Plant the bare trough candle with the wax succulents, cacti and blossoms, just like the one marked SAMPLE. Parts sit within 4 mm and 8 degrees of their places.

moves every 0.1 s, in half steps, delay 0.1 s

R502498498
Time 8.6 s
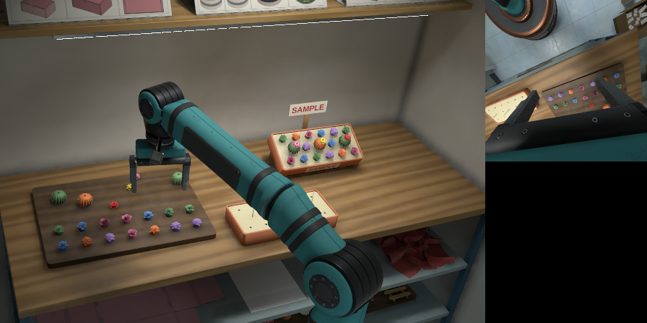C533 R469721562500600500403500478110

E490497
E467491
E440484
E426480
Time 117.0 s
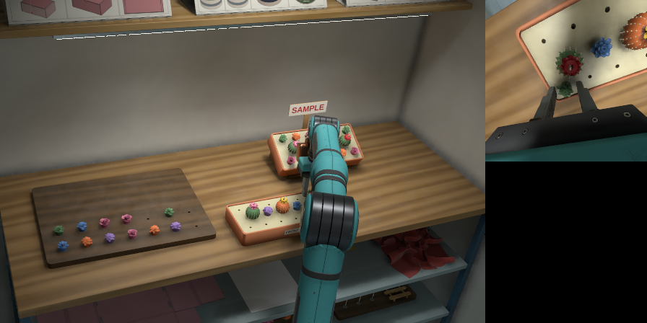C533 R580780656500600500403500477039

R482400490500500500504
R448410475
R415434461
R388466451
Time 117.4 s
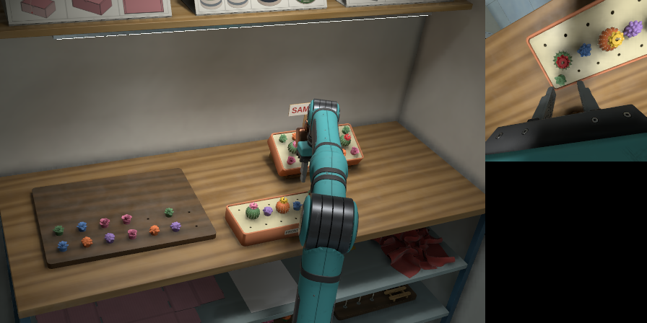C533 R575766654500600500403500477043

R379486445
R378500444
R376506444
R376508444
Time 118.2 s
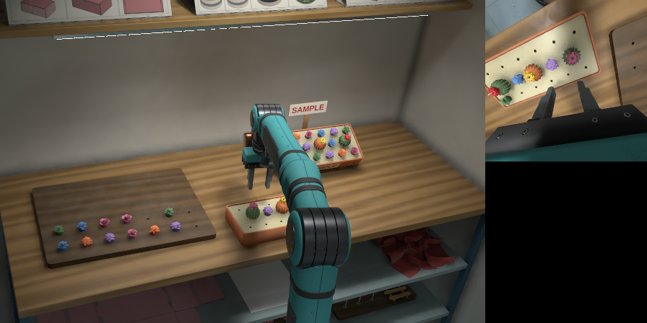C533 R533765635500600500403500477043

R378512444
R378516444
R378516444
R378520444
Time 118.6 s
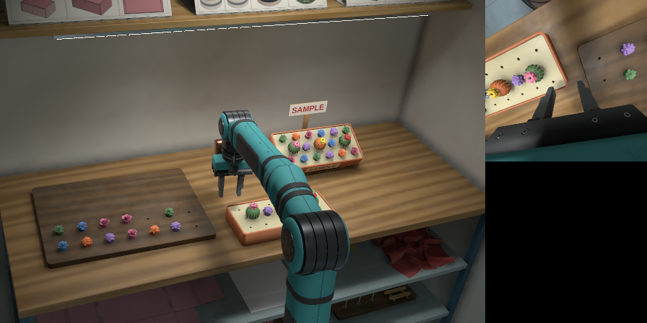C533 R512768626501600500403500477043

R380520445
R379522445
R383524446
R398530453
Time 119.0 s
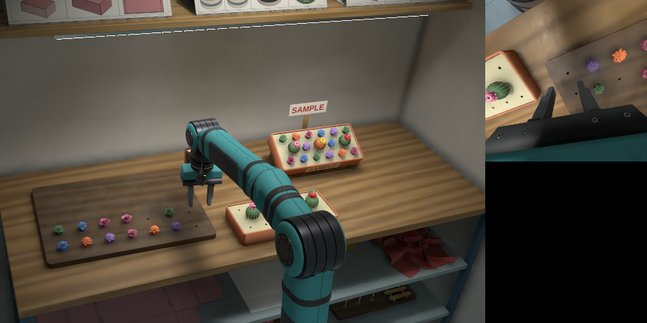C533 R491772616501600500403501477043

R419536462
R450538476
R478536489
R497524495
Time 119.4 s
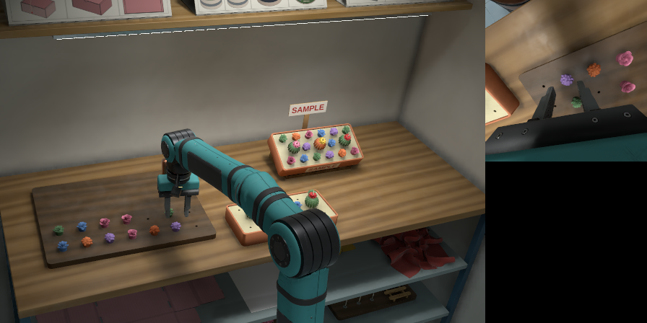C533 R477778610501600500403500477043

hold
R502502499
hold
hold
hold
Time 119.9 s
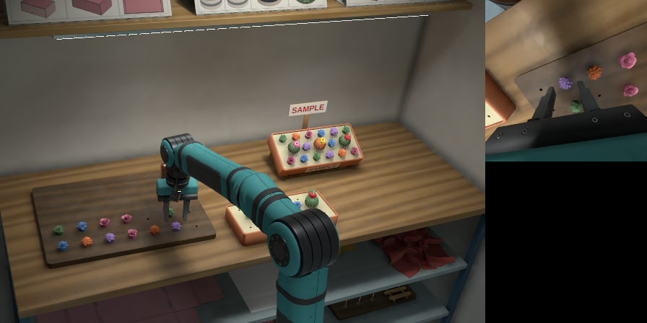C533 R477781610500600500403500477043

hold
R504498499
R506498499
hold
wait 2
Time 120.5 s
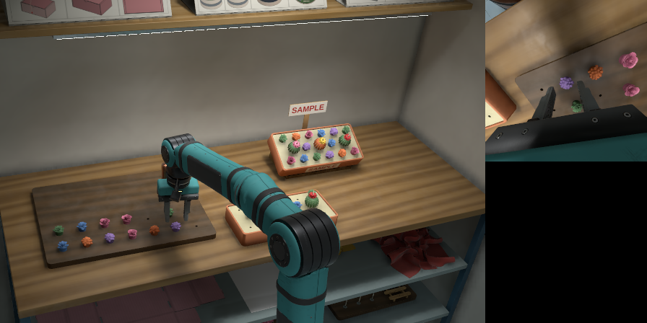C533 R478781610500600500403500477043

R500508498
R500518498
R500530500
R502532500500500500497
R502528500
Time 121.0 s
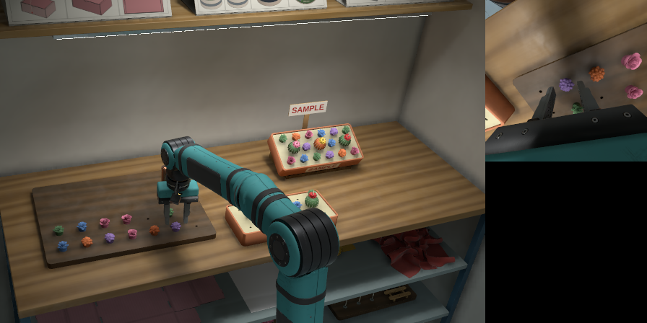C533 R477784610500600500403500477043

R502520499500500500497
R500512498
R500504498502500500497
hold
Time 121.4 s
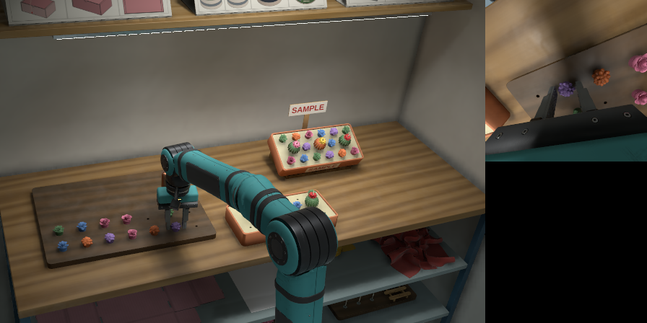C533 R477788611500600500403500477037

R502498499500500500497
hold
R502498499500500500497
hold
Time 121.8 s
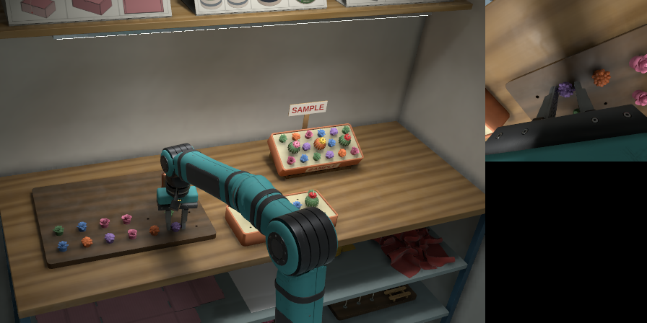C533 R477789610500600500403500477032

R502498499500500500497
hold
hold
R502478499
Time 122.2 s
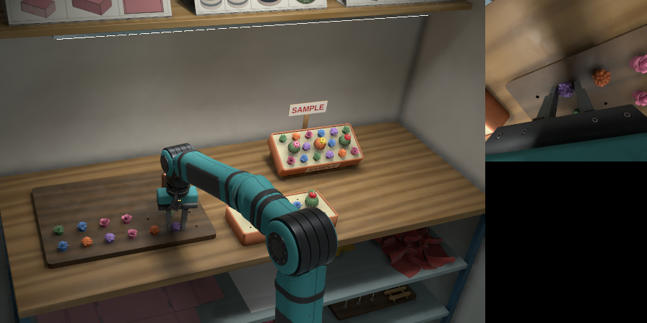C533 R477789610500600500403500477032

R502454499
R508420502
R519402507
R551406520
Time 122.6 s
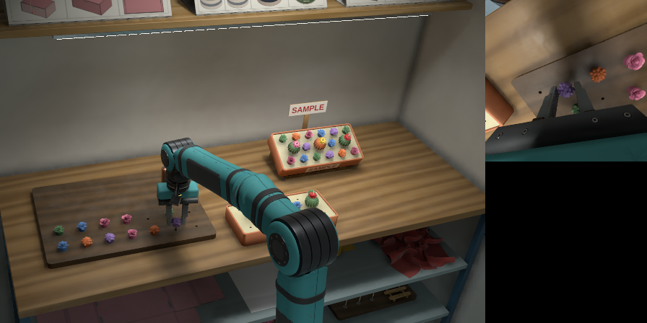C533 R478783611500600500403500477032

R582426534
R609452544
R620470549
R623480552
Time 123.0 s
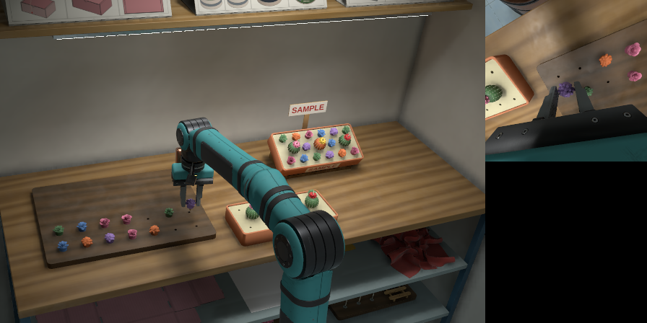C533 R489769616500600500403500477032

R623484552
R623486552
R623486552
R625488552
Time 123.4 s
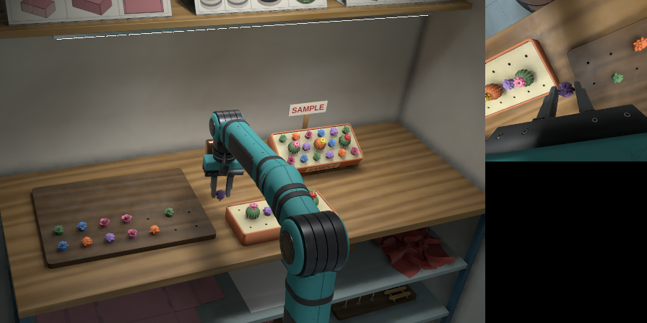C533 R510766625500600499403499477032

R625490552
R625494552
R623498552
R623502552
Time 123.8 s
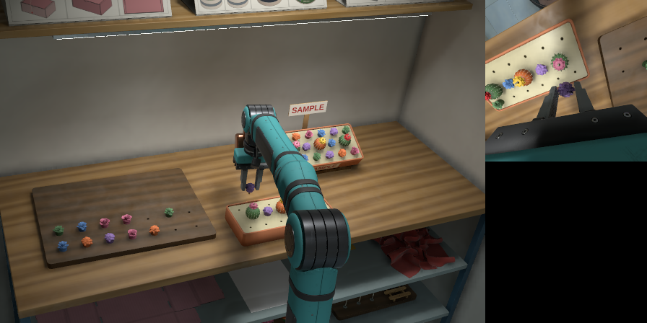C533 R532765634500600500403499477032

R623506552
R621514551
R618522550
R601532542
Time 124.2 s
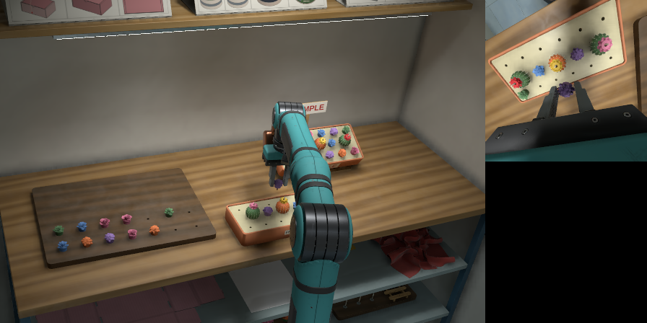C533 R553766644500600499403499477032

R580542533
R547544519
R521540507
R504526499
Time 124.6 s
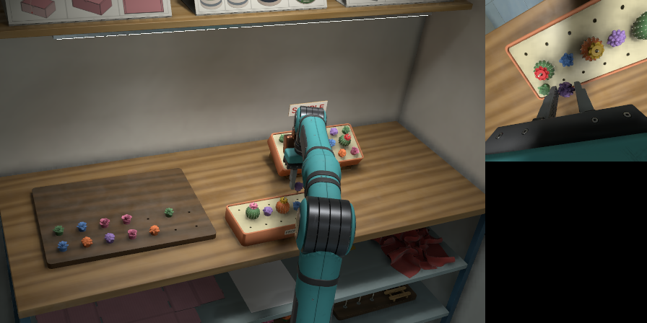C533 R569773650500600499403499477032

hold
hold
hold
hold
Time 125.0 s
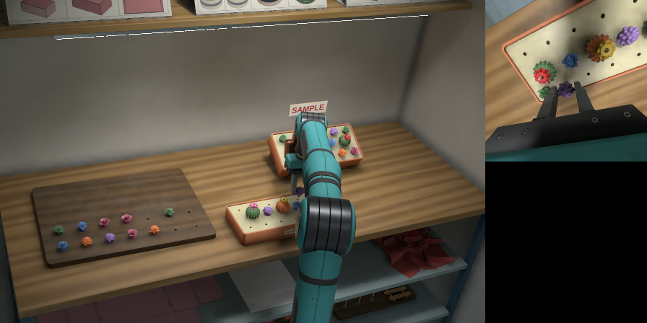C533 R569776651500600500403500477032

hold
R497496497
hold
R497496497
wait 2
R498500500
R498504500
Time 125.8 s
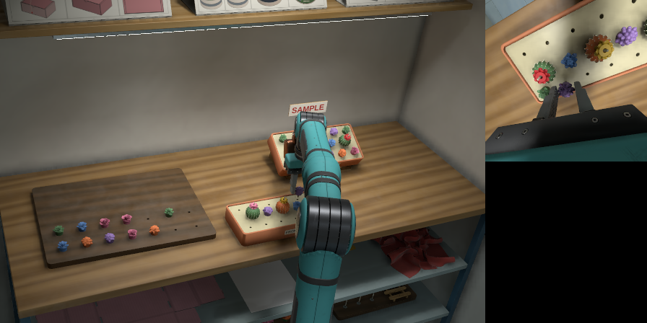C533 R569776650500600500403500477032

R498508500
R498510500
R500512498
R500512498
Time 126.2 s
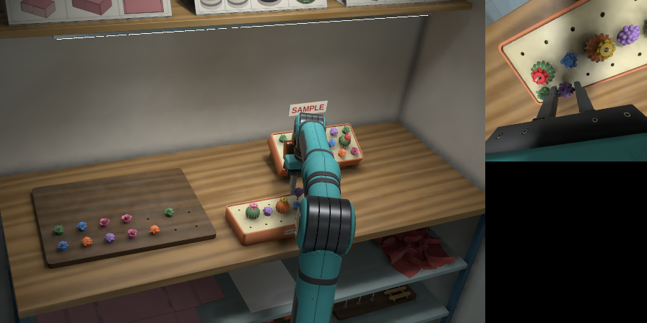C533 R569778651500600500403500477032

R500512498
R499512498
R499512498
R499510498
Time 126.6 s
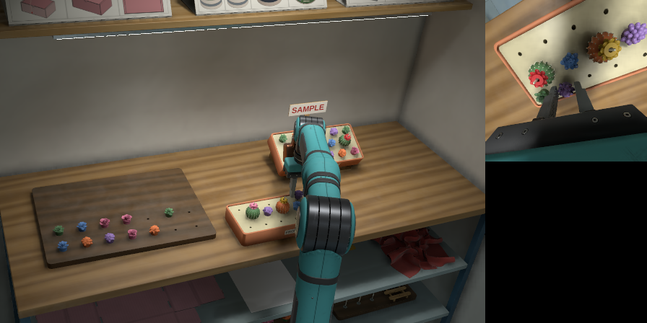C533 R569780651500600500403500477032

hold
hold
hold
R499498498500500500508
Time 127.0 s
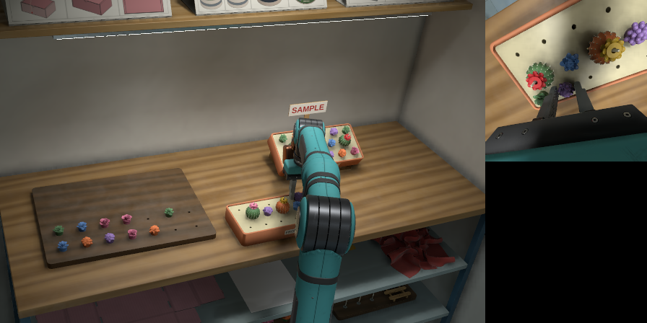C533 R569782651500600500403500477032

hold
hold
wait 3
R499476498
R499452498
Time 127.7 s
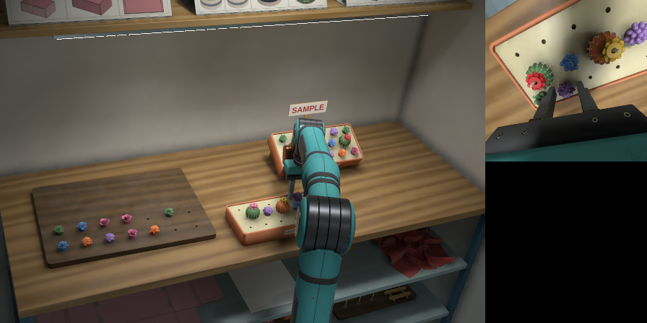C533 R569782651500600499403500477040

R493416496
R483398494502500500503
R448404484
R412430471500500500500
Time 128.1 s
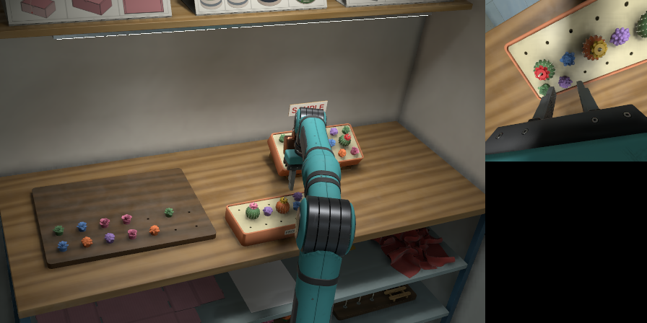C533 R568770651500600500403500477043

R382464462
R370488457
R368502457
R368508456
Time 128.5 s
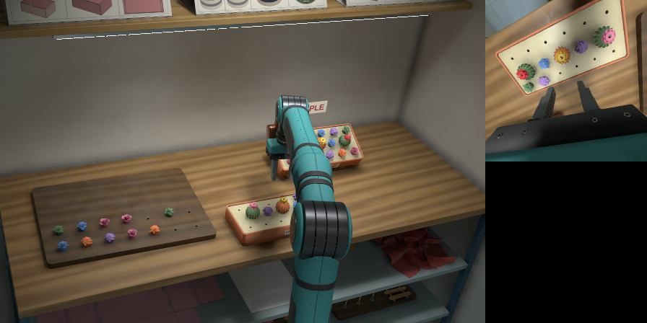C533 R550762645500600500403500477043

R368510456
R368510456
R369510456
R368510458
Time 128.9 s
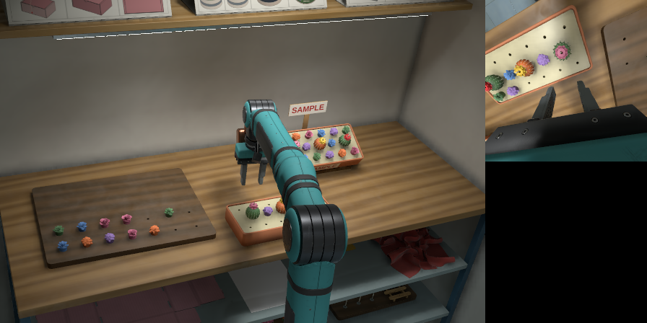C533 R528764638501600500403501477043

R368510456
R368512456
R368510457
R368510458
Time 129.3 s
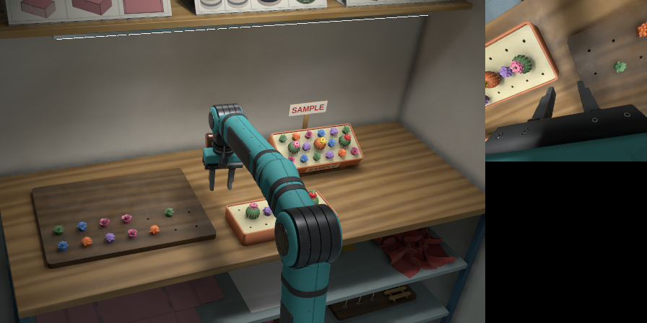C533 R505766631501600500403501477043

R368510458
R368510458
R370510457
R370510457
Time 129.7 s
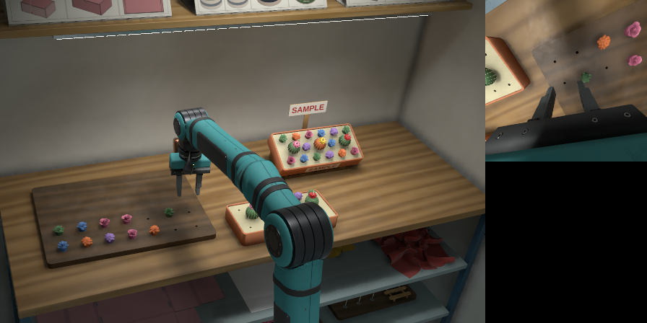C533 R481768624501600500403501477043

R370510457
R370510459
R370510457
R370510457
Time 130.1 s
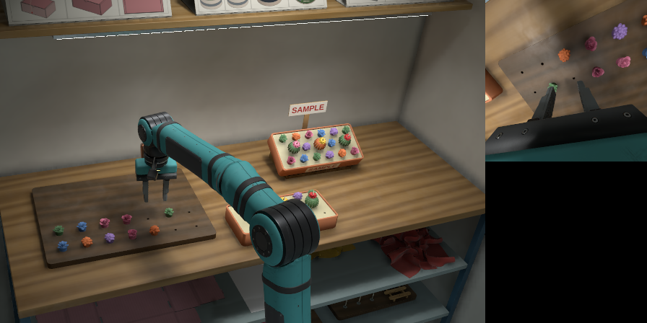C533 R458770617501600500403501477043

R370510457
R370510459
R372510459
R374510458
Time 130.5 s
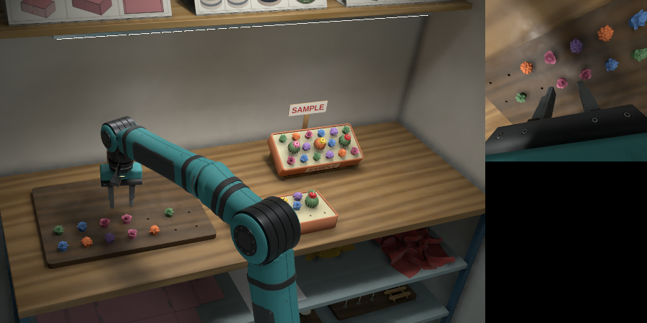C533 R435772609501600500403501477043

R387518463
R407524468
R443532480
R474534490
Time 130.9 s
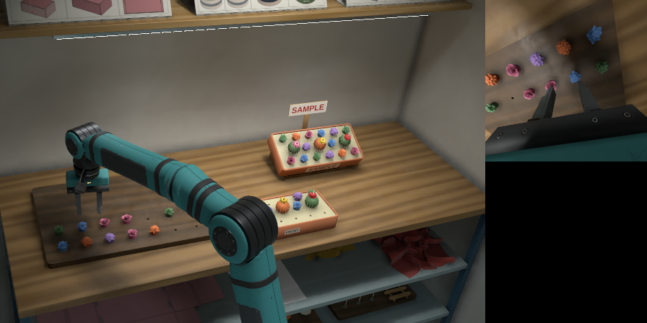C533 R415776603501600500403501477043

R497524497
hold
R502500499
hold
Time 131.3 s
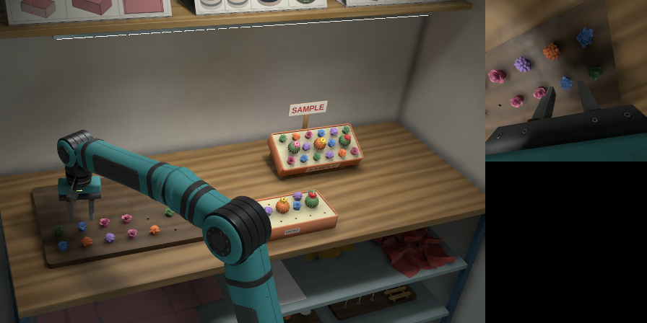C533 R412781602500600500403500477043

hold
hold
hold
R506496499
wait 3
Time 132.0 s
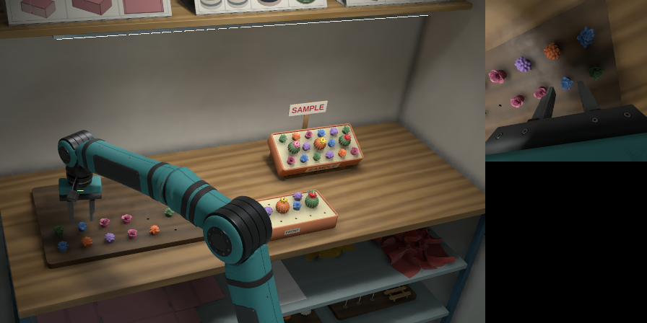C533 R412781602500600500403500477043

hold
R502508500
R502520500
R501530502
R502534500500500500497
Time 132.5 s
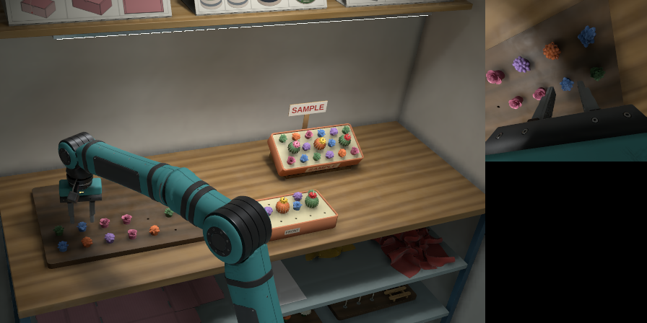C533 R412783602500600500403500477043

R502528500
R500520498500500500497
R502510499
R502504499500500500497
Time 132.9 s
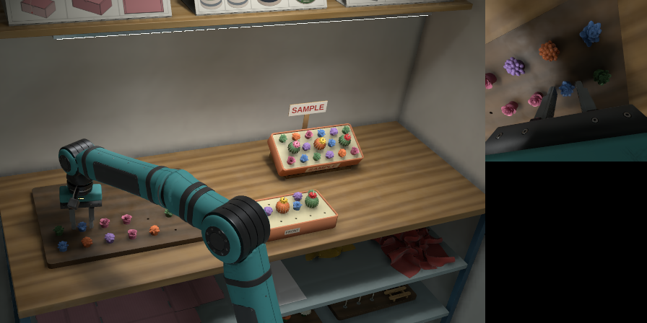C533 R412788602500600500403500477037

R502500499
R502498499502500500497
hold
R502496499500500500497
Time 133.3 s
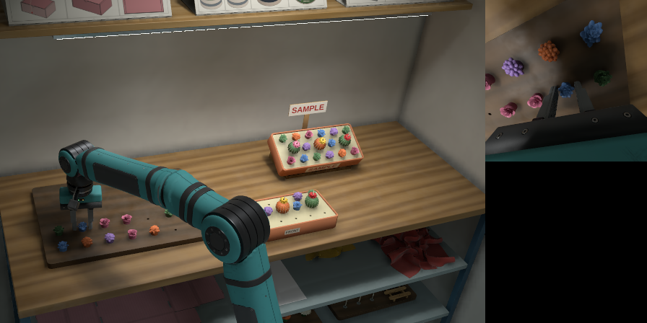C533 R412789602500600500403500477032

hold
R502496499500500500497
hold
hold
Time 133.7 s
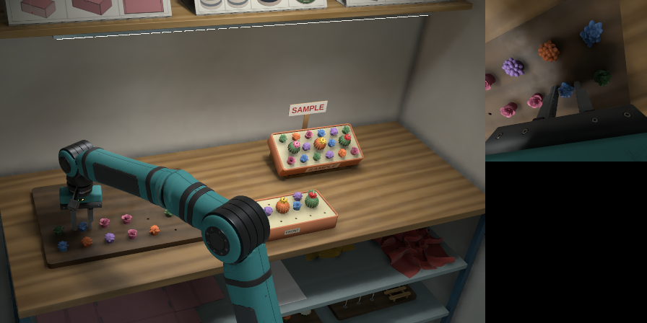C533 R412789602500600500403500477032

R502476499
R502452499
R508418502
R519396505
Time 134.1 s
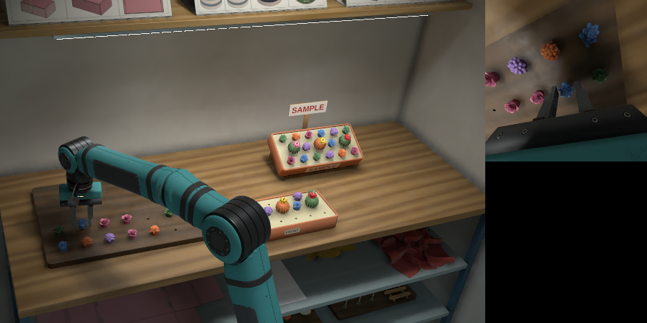C533 R412784602500600500403500477032

R554402515
R589424523
R618456532
R629476535
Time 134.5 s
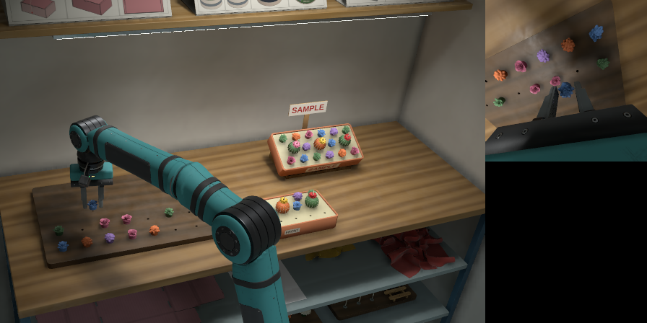C533 R422769605500600500403500477032

R633490538
R633494538500500500500
R633498538
R633498536
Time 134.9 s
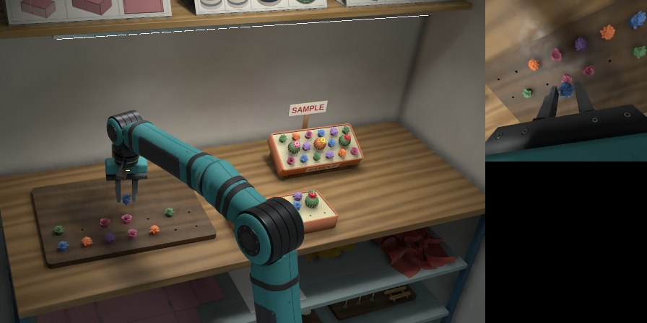C533 R444768612500600500403500477032

R633498536
R635496538
R635496538
R635496538
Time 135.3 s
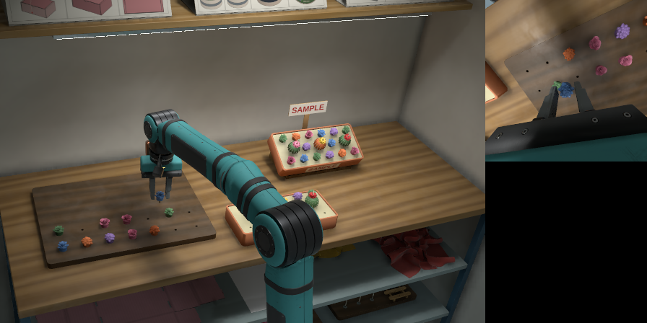C533 R467768619500600500403500477032

R633498536
R633498538
R633498538
R635498538
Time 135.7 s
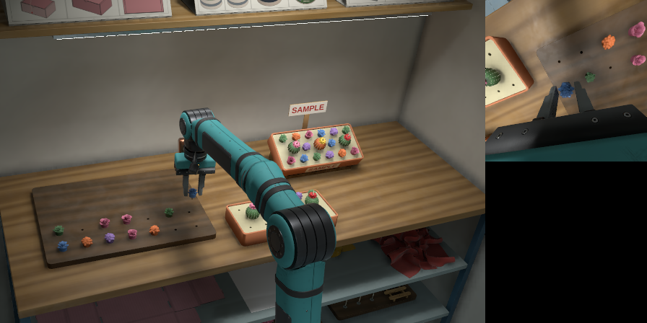C533 R490768626499600500403499477032

R635496538
R633496536
R633498536
R633500538
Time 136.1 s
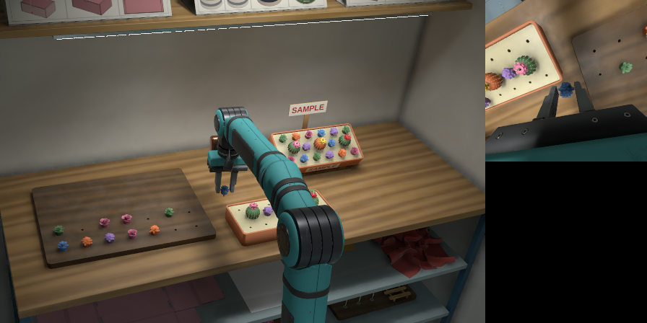C533 R514768632499600500403499477032

R633500538
R633502538
R633504538
R629508537
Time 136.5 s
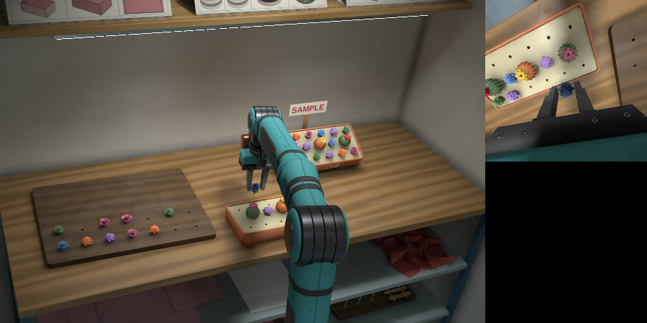C533 R537768639499600500403499477032

R615516534
R594524526
R558532516
R527536506
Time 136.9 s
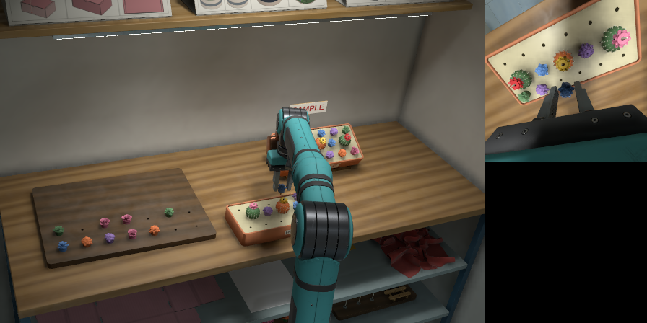C533 R556772645499600500403499477032

R506526499
hold
hold
hold
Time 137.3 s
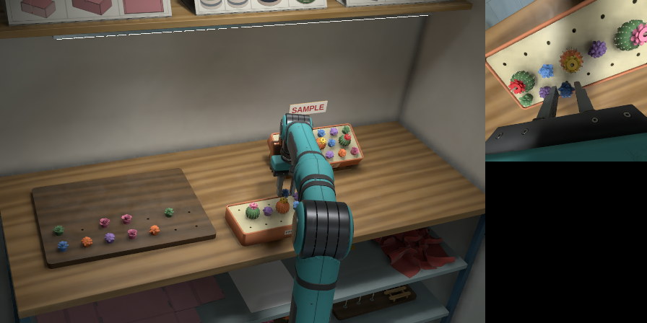C533 R558776645500600500403500477032

hold
hold
R499498498
R497498497
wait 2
R498498500
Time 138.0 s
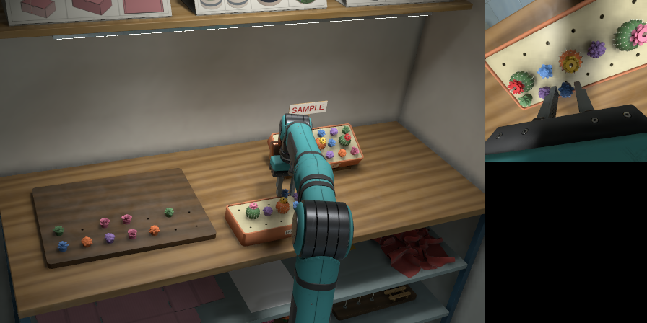C533 R558776645500600500403500477032

hold
hold
R500500498
R500504498
R500510498
